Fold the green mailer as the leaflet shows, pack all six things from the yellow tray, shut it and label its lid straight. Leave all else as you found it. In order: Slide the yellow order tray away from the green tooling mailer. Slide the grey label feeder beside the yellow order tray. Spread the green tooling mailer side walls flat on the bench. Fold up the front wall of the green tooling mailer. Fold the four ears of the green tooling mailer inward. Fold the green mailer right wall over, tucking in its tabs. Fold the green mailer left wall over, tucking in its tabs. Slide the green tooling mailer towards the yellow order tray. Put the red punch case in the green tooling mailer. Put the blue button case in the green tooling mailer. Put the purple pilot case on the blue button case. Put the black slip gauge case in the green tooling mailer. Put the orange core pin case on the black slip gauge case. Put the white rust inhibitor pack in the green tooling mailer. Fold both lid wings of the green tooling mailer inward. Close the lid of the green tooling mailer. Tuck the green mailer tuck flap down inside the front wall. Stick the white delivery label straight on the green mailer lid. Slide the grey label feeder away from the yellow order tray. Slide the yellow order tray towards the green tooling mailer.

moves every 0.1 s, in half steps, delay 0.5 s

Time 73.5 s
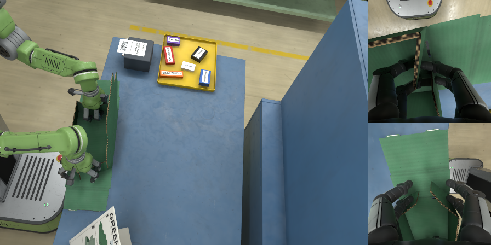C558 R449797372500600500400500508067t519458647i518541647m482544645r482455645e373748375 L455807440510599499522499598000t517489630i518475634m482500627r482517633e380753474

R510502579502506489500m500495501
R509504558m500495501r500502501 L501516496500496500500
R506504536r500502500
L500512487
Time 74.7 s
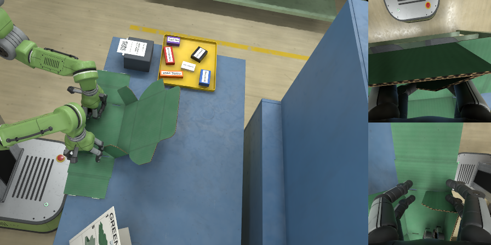C558 R451797390510600500401510503067t519458647i518541647m482542646r482459647e371750375 L453808441509600499525499597000t516497633i518482632m482502625r482515633e379753474

R467506403502560506500
R461514410501580504500
R458518413503590503500
R458518413503592503500
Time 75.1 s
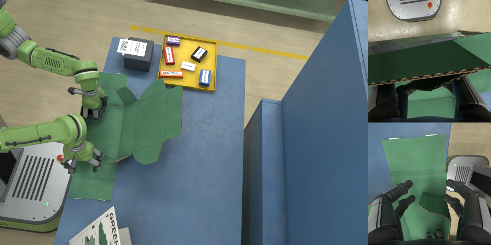C558 R450796378504600500400504507067t519458647i518541647m482538647r482459647e372749375 L454808440508600498524500597000t516492632i518478632m482502625r482515633e379753474

R458518413503592503500
R457518411501594504500
R457518411501594504500
R462516420501584504500
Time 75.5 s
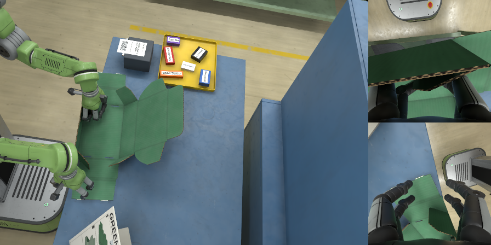C558 R444797357500600502410499543067t519458647i518541647m482541647r482458647e371748375 L454808440508600498523500597000t516492632i518478632m482502625r482515633e379753474

R466514431503574503500
R476510455501548502500
R490504482498520501500
hold
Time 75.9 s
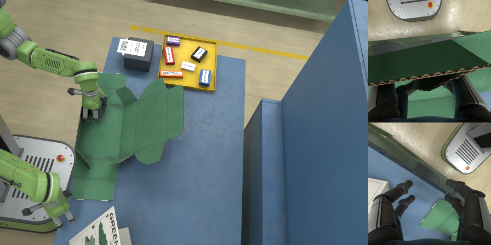C558 R436801338501600506456495590067t519458647i518541647m482541647r482458647e370750375 L454808440509600498523500597000t516492632i518478632m482502625r482515633e379753474

hold
hold
hold
hold
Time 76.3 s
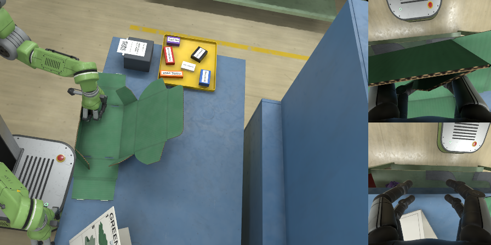C558 R429804324503600508506492599067t519458647i518541647m482541647r482458647e373752372 L454808440508600498523500597000t516492632i518478632m482502625r482515633e379753474

R500498500
hold
hold
hold
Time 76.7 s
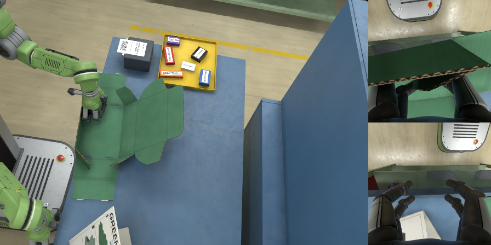C558 R429804324503600507508493599067t519458647i518541647m482541647r482458647e372752373 L454808440508600498523500597000t516492632i518478632m482502625r482515633e379753474

Rt500499500i500501500m500501500r500499500
Rt500493501i500508501m500508501r500493501
Rt500482502i500519502m500519502r500481502
Rt500476501i500527500m500527500r500473500
Rt500479499i500524498m500524498r500476498
Rt500486498
Rt500491498r500494499
hold
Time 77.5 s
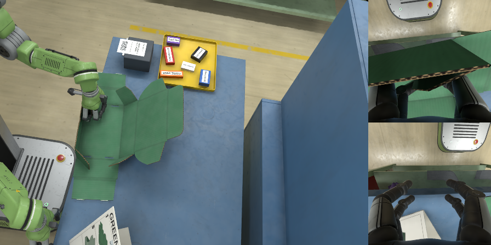C558 R429803324503600507508493599068t519458647i518542647m482542647r482458647e372752372 L454808440508600498523500597000t516492632i518478632m482502625r482515633e379753474

Rt500499500
R502498506500496500500t500510500i500496500m500496500r500505500
R508494518500488500500t500513500i500490500m500490500r500511500
R521488537500478500500t500511500i500488500m500489500r500512500
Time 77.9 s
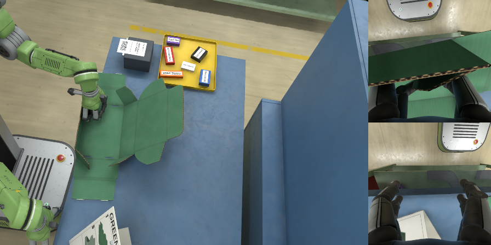C558 R429803324503600507508493599126t519430648i518572647m482572647r482428647e372752372 L454808440508600498523500597000t516492632i518478632m482502625r482515633e379753474

R535480560497464499500t500508500i500489500m500489500r500511500
R545474576497452499500t500506500i500489500m500490500r500511500
R550470586499446498500t500505500i500489500m500489500r500511500
R550468591499444498500t500505500i500489500m500489500r500511500
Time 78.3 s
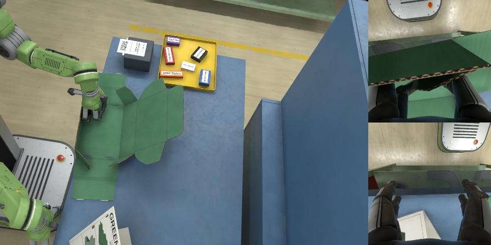C558 R429803324502600507507493600126t519428647i518572647m482572647r482428647e372752373 L454808440508600498523500597000t516492632i518478632m482502625r482515633e379753474

R544462593499442498500t500506500i500489499m500490500r500511498
R534456594499440498500t500507500i500489494m500489495r500511493
R526452595499442498500t500508499i500488488m500489490r500512487
R516456598500442500500t500509497i500488485m500488485r500512486
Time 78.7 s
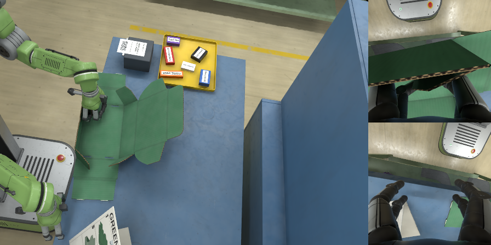C558 R436799336501600505482495598100t519442647i518558647m482558647r482443647e372751374 L454808440509600498523500597000t516492632i518477632m482502625r482515633e379753474

R508468599500442500500t500509494i500489490m500489489r500511491
R498482602499442498500t500509491i500490495m500490493r500509496
R492496606499442498500t500510488i500497499m500497498r500503499
R488506608500442500500t500511490i500496499m500497499r500504499
